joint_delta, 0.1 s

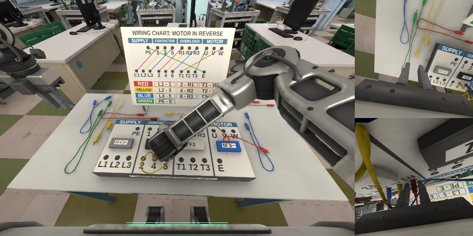R joints 89 -3 -123 108 -135 96 142, 411 -16 73, 71 -26 -66, 35 94 0, 21. L joints 82 74 -72 101 -91 100 -154, 412 400 214, 0 1 -100, 0 -100 -1, 21. Torso joints 426. Base. Head 0 50. Camera 117 0 495, 64 0 -77, 0 -100 0

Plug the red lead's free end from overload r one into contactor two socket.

R505498506507505508501506 B500500500 E499500
